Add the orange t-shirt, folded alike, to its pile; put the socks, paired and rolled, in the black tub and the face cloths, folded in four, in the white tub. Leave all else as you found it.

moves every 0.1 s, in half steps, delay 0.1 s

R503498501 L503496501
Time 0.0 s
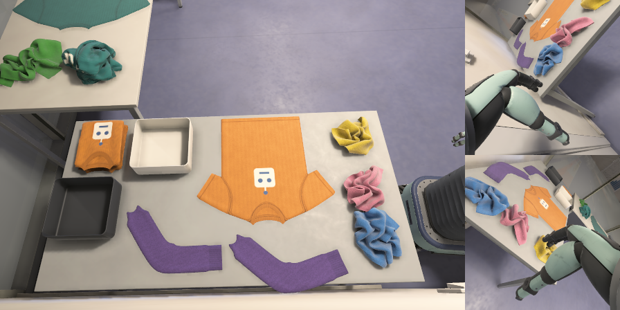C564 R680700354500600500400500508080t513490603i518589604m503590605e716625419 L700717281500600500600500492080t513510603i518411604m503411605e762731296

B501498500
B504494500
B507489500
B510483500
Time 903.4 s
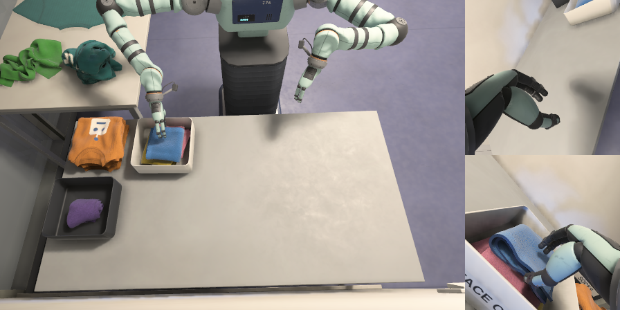C564 R428740395502596471508470405048t513509604i518570605m503570606e387673486 L559715416500600500548500588036t513485605i518436605m503437605e639687460

R501472509513500502500
R501470509514500501500
R501468509517500502500
R501466506517500502500
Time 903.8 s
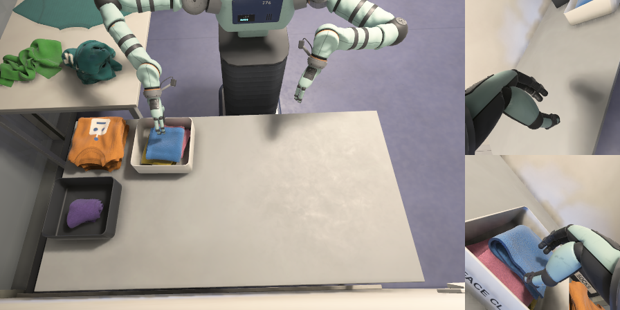C564 R428734397501598482508481402048t513509604i518570605m503570606e388666486 L559715416500600500548500588036t513485605i518436605m503437605e639687460

R503464505517500502500
R504464502517500502500
R505464501517500502500
R506466499516500500500
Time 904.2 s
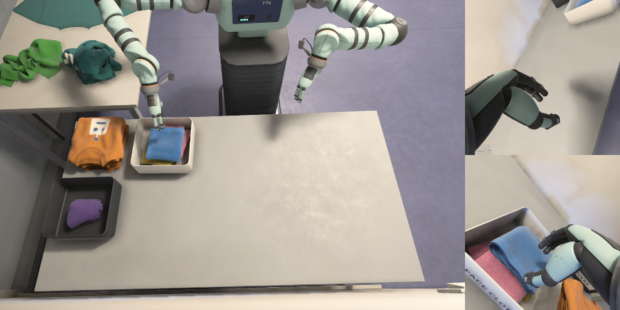C564 R429727398500600494509495401048t513509604i518570605m503570606e389664485 L559715416500600500548500588036t513485605i518436605m503437605e639687460

R508468498514500501500
R508468498515500503500
R511468499517500502500
R511468496514500501500
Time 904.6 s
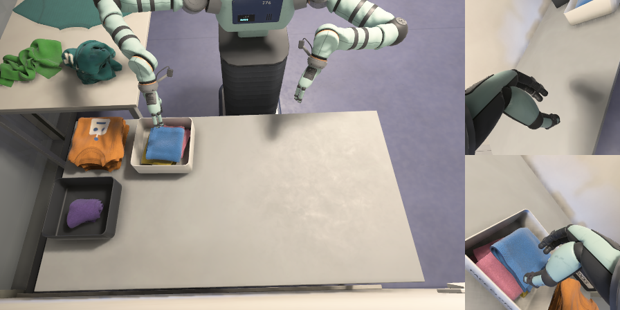C564 R430721398499600505509505401048t513509604i518570605m503570606e390665482 L559715416500600500548500588036t513485605i518436605m503437605e639687460

R515468494514500501500
R514468492514500501500
R513470490514500501500
R509482495
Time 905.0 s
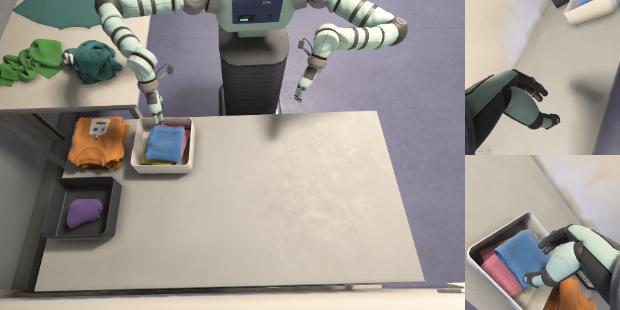C564 R433714396499598518509518402048t513509604i518570605m503570606e392667473 L559715416500600500548500588036t513485605i518436605m503437605e639687460

R504492500503500501500
hold
hold
hold
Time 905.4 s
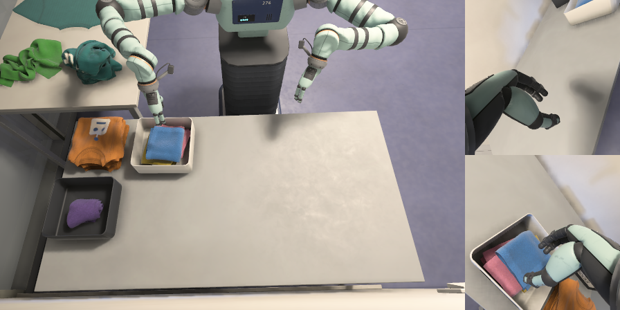C564 R434713396498598521509521403048t513509604i518570605m503570606e393667472 L559715416500600500548500588036t513485605i518436605m503437605e639687460

hold
hold
R499500503
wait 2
R501496502
hold
R501490506498504501500t500498500i500502500m500502500 L500494504t500502500i500498500m500498500
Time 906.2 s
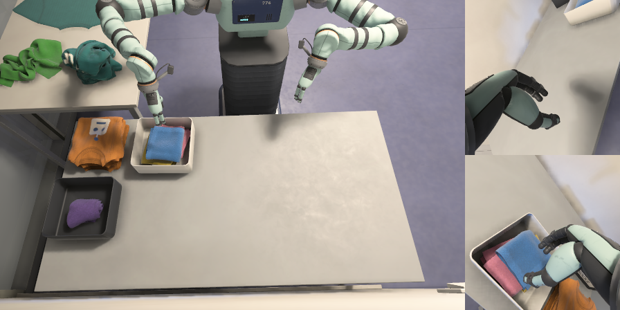C564 R434713396498598521509521403048t513509604i518570605m503570606e393667472 L559715416500600500548500588036t513485605i518436605m503437605e639687460

R500482516498512501500 L503490510
R499476522498516501500t500496500i500503500m500504500 L505486513t500504500i500496500m500495500
R500474523498516501500 L504484516
R500474523497516499500t500496500i500504500m500504500 L504484516t500504500i500496500m500496500
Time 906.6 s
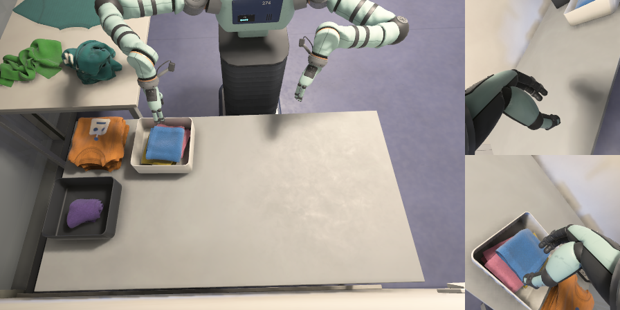C564 R433710399499598520500520402053t513507605i518572605m503572606e392664476 L559714418500600500548500588041t513488605i518434605m503434606e640685461

R500474523497518499500 L503486514t500504500i500497500m500497500
R500474523498518501500t500496500i500504500m500503500 L503486514t500504500i500496500m500496500
R501474522498516501500 L503484514t500504500i500496500m500496500
R501474522498516501500t500496500i500503500m500504500 L505484513t500504500i500496500m500496500
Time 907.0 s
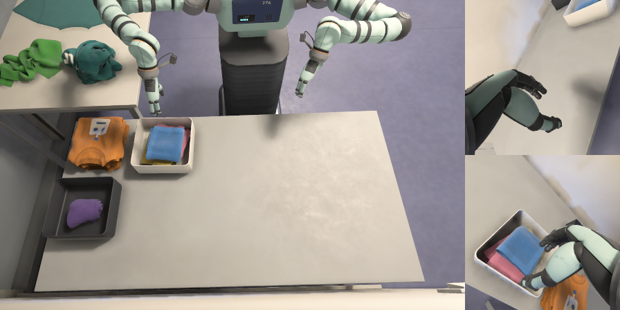C564 R433705403502598518487518402060t512503605i518576605m503576606e391660480 L560711421500600500548500588050t513492605i518430606m503429606e641682462

R500474523498516501500m500503500 L505486513t500504500i500496500m500496500
R500474523497516502500t500497500i500504500m500504500 L503486514t500505500i500495500m500495500
R500474523497516502500t500498500 L503484514
R500474523498518501500t500497500i500504500m500503500 L503484514t500506500i500495500m500495500
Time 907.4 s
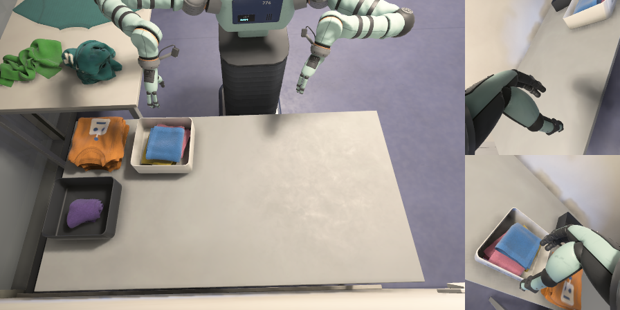C564 R433700407502599516477516404067t512500605i518579605m503579606e391658482 L561709423500600500548500588058t513496605i518425606m503425606e642680464

R499474522497518499500 L503484514
R499476522498516501500t500496500i500503500m500504500 L503486514t500505500i500495500m500495500
R500474523498516501500 L503486514
R500474523498516501500t500496500i500503500m500504500 L503484514t500504500i500495500m500495500
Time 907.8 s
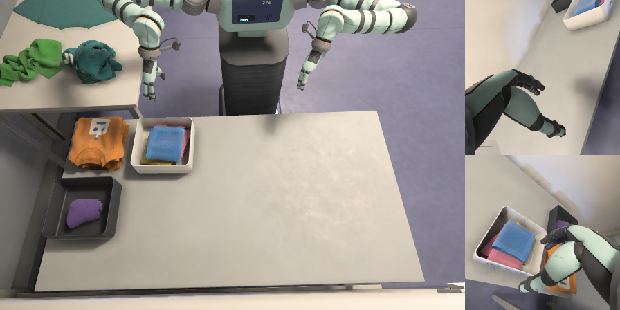C564 R433695412504599513462513408075t512495605i518583605m503583606e391655486 L561706426500600500548500588071t512502605i518419606m503419606e644676466

R500476523498518501500 L503484514
R500474523498518501500t500497500i500503500m500503500 L503486514t500505499i500496499m500495499
R500474523498516501500 L503486514
R500474523497516499500t501497499i500503499m500504499 L502484512t500504499i500497499m500495500e500502500
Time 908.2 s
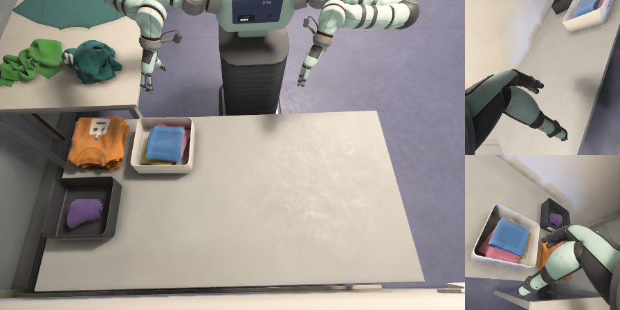C564 R433689417505599511450512414080t512492604i518587605m503586606e391653488 L562703429500600500548500588080t512507604i518415606m503414605e644673467

R500476523497516499500 L502484512e497516495
R501480518498512501500 L504488511e498520497
R501490509
hold
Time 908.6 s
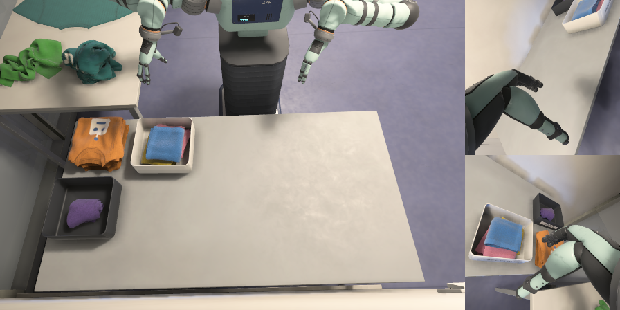C564 R433685421506599508442510419080t513490603i518588605m503590605e391652489 L563700431500600500548500588080t512510603i518412605m503410605e644676467

hold
Li500499500
hold
hold
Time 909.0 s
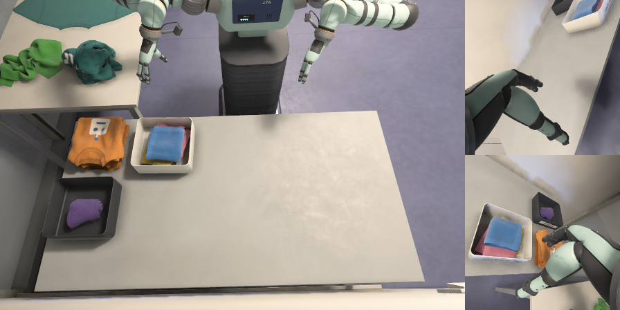C564 R433686421506599508442510419080t513490603i518588605m503590605e391652489 L563701431500600500548500588080t512510603i518411604m503410605e644676467

hold
hold
hold
hold
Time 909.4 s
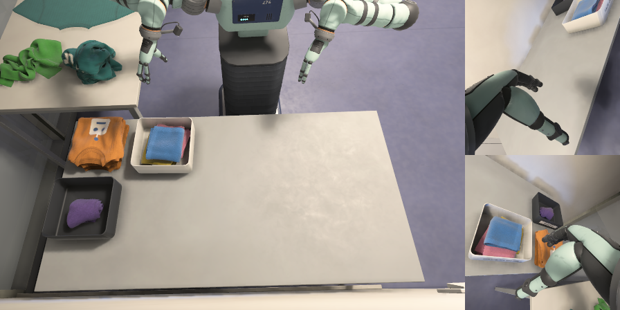C564 R433685421506599508442510419080t513489603i518588605m503590605e391652489 L563701431500600500548500588080t512510603i518411604m503410605e644676467

hold
hold
hold
hold
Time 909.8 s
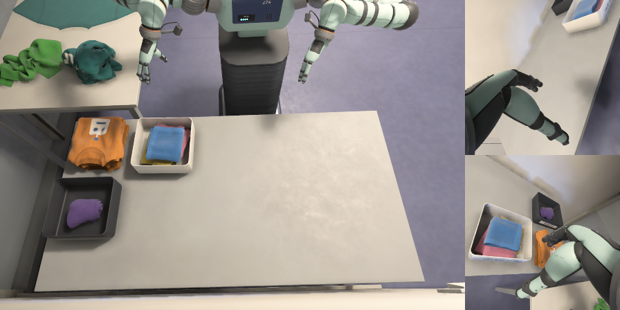C564 R433685421506599508442510419080t513489603i518588605m503590605e391652489 L563701431500600500548500588080t512510603i518411604m503410605e644676467

done
